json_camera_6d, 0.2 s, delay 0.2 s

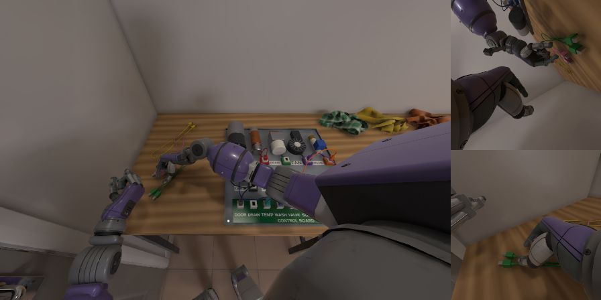R -250 111 593, -44 87 22, -76 -50 42, 13, tips 15 27 124, 15 67 125, 6 44 74, -10 40 66. L -322 82 466, -65 -61 46, -76 53 -38, 12, tips 15 -27 124, 15 -66 125, 6 -43 74, -10 -40 66. Base. Head -28 50. Camera 1410, 0 -64 -76
{"right": {"position": [-0.250, 0.111, 0.593], "rotation": [-0.471, -0.015, -0.882, -0.763, -0.495, 0.415], "gripper": 0.013, "thumb": [0.015, 0.027, 0.124], "index": [0.015, 0.067, 0.125], "middle": [0.006, 0.044, 0.074], "ring": [-0.010, 0.040, 0.066]}, "left": {"position": [-0.322, 0.082, 0.466], "rotation": [0.014, 0.592, 0.806, -0.762, 0.528, -0.375], "gripper": 0.012, "thumb": [0.015, -0.027, 0.124], "index": [0.015, -0.066, 0.125], "middle": [0.006, -0.043, 0.074], "ring": [-0.010, -0.040, 0.066]}, "base": [0.000, 0.000, 0.000], "head": [-0.488, 0.871]}

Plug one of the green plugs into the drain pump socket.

{"right": {"position": [-0.244, 0.137, 0.587], "rotation": [-0.391, 0.030, -0.920, -0.843, -0.412, 0.345], "gripper": 0.013, "thumb": [0.015, 0.026, 0.124], "index": [0.015, 0.067, 0.125], "middle": [0.006, 0.044, 0.073], "ring": [-0.010, 0.040, 0.066]}, "left": {"position": [-0.322, 0.083, 0.466], "rotation": [0.014, 0.592, 0.806, -0.762, 0.528, -0.375], "gripper": 0.012, "thumb": [0.015, -0.027, 0.124], "index": [0.015, -0.066, 0.126], "middle": [0.006, -0.043, 0.074], "ring": [-0.010, -0.040, 0.066]}, "base": [0.000, 0.000, 0.000], "head": [-0.487, 0.871]}
